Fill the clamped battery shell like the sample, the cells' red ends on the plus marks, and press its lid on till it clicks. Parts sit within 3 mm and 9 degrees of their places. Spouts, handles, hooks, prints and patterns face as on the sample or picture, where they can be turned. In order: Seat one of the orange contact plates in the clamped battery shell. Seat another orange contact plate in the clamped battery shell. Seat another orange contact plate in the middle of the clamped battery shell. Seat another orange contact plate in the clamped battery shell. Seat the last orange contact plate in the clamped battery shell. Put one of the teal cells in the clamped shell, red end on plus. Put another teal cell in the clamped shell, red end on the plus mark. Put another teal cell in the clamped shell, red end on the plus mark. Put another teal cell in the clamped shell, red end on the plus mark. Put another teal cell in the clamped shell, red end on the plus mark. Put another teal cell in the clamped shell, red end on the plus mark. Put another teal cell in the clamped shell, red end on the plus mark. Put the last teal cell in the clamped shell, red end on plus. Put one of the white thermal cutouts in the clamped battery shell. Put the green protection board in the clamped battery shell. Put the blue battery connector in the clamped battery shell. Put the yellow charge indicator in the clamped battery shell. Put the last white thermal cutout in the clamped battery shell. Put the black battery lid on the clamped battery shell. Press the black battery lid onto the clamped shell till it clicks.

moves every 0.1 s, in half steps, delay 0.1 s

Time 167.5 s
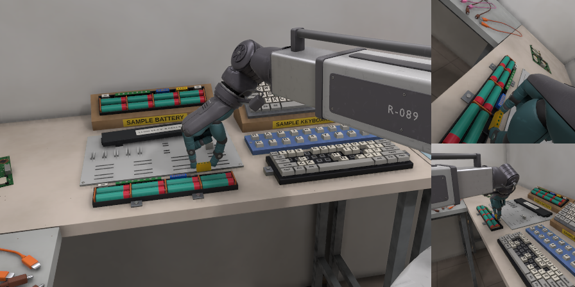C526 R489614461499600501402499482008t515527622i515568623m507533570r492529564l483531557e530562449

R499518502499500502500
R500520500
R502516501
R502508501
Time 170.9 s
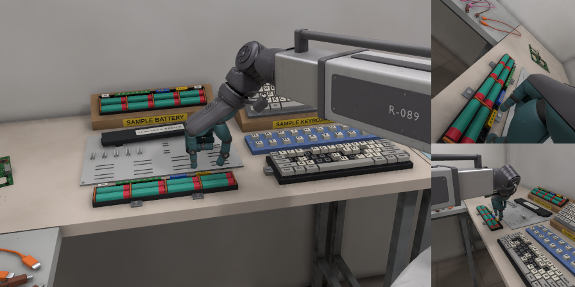C526 R490612465498600503402499481017t515521622i515570623m506537586r491531578l482532570e531562451

R502494576507490500500t500504500
R504498596509488501500t500504500
R504502606512488503500t500501500i500499500
R507504598512488503500t500502500
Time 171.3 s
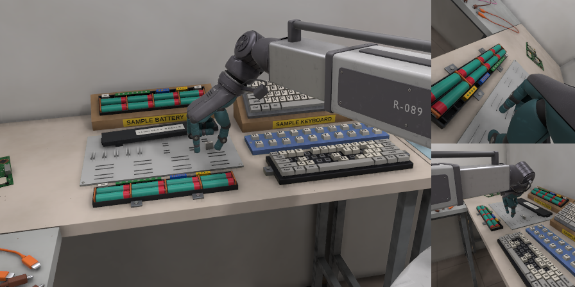C526 R491612483496600509404499473014t515524622i515570623m506537586r491531578l482532570e530561468

R505504580509490501500
R503504553507494500500
R501504527
R501502510
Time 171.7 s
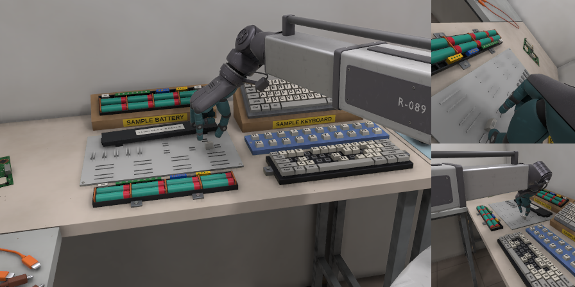C526 R491613495495599513405500468013t515525622i516569623m506537586r491531578l482532570e530562479

hold
hold
hold
R502506501
R502512501
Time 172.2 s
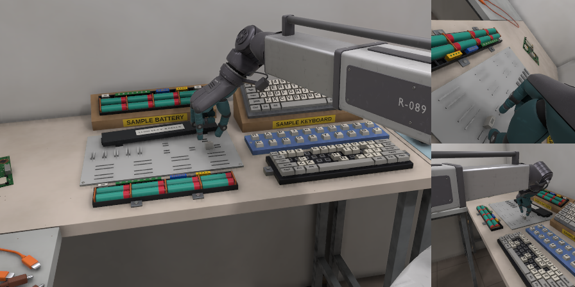C526 R491614495495599514405500469012t515525622i516569623m506537586r491531578l482532570e530562479

R502516501
R499518502
R499516502
R500512500
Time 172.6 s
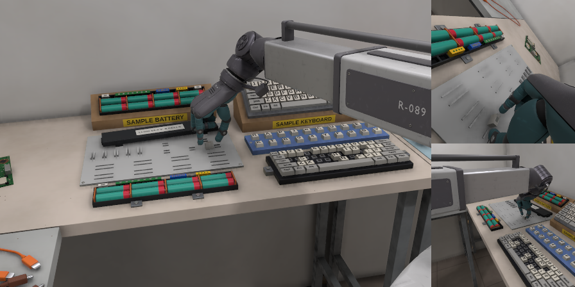C526 R491617496495599514405500469012t515525622i516569623m506537586r491531578l482532570e530565479

hold
hold
Rt500501500i500496499
Rt500505500i500493499
Rt500508500i500495499
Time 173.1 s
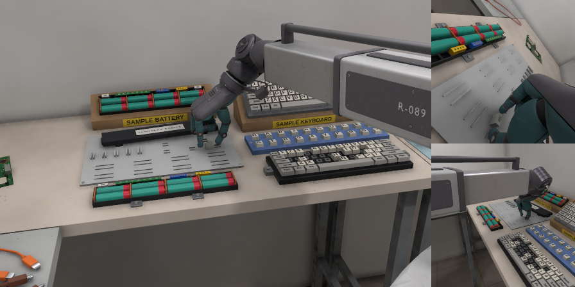C526 R491617495495599514405500469011t515526622i516567623m506537586r491531578l482532570e530566479

Rt499510500i500496500
Rt500504500i501496499
Rt500500499i500504501
Rt501503498i500499500m500499499r500500498l501500500
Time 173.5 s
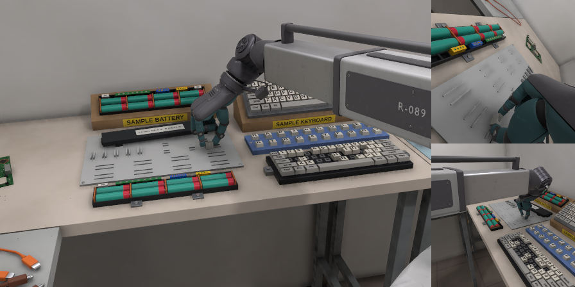C526 R491617495495599514405500469002t515532622i516563622m506537586r491531578l482532570e530566479

Rt501509497i500495499m500498496r500499496l501499497
R502498501t501512497i501490498l502499496
R502486501m500498496r500499496
R502472501t501510497i502490498m500498496r500499496l502500496
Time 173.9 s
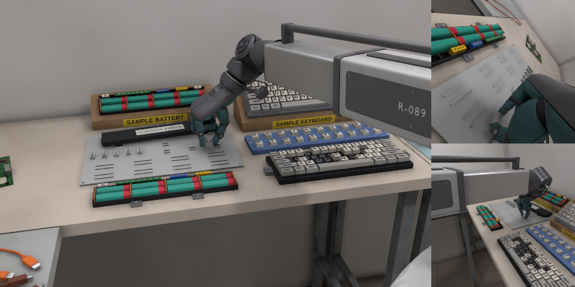C526 R491617495495599514405500469000t515535621i516564622m506535583r491530575l483531567e530565479

R503468492m501499496r500499496l501499496
R506472480500502500500m501499496r500499496l501499496
R512482453500506500500i501489498m500499496r500499496l501499496
R519490428500508500500m500499496r500499496
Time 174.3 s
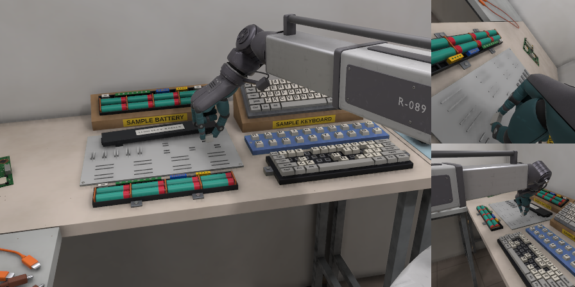C526 R492611492496599514405500470000t515535621i516564623m507533578r491529571l483530562e532560473

R525498408500510500500m500499496r500499496l500500498
R528504401499512502500t501511496m500499496r500499496l500501498
R526510407497512501500
R519512424498510499500i501491498m500500497r500500496l500501499
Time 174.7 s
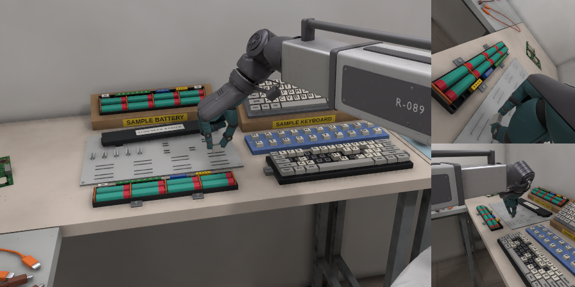C526 R497611472496599515403499478000t515535621i516563622m507532573r492528568l483530558e539560451

R512512453500506500500
R507508476
R503504492m500500498r500501497l501500500
hold
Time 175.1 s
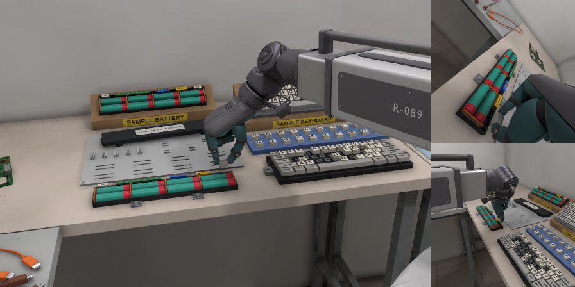C526 R500613463497599515402499481000t515535621i516563622m507532571r492528565l483531557e541562443

hold
R503504502499502502500
R503508502499502504500
R503514502501502506500
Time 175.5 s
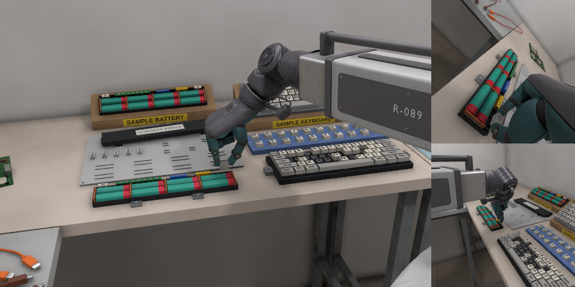C526 R500614463495599514402498482000t515535621i516563622m507532570r492529564l483531556e542563443

R502518501499500504500
R501516503
R501512503
R500508500
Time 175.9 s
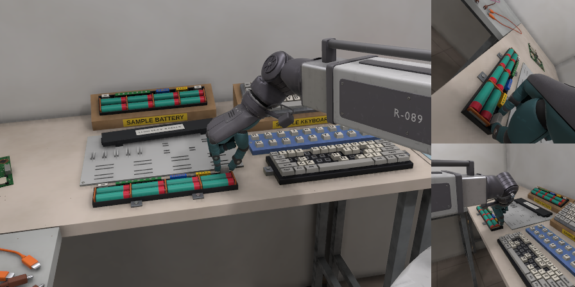C526 R500617463493599514402496482000t515535621i516563622m507532570r492529564l483531556e542566443

hold
hold
hold
Rt501506498i501495499r500500499
R502500504t501500500i500501500r500500501l501500500
